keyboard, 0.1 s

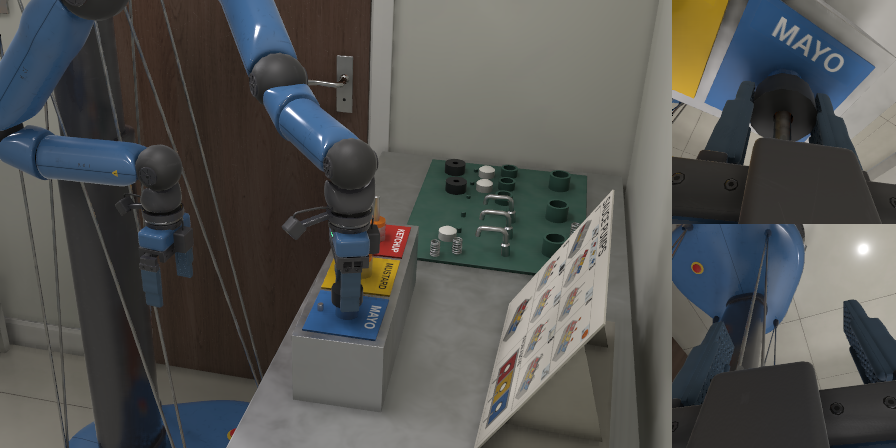R -285 833 1339, 0 100 0, -35 0 -94, 94. L 22 758 1194, -1 100 1, 13 1 -99, 48. Base. Camera 925, 0 47 88, 100 -1 0

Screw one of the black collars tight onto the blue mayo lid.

L> e12 x9
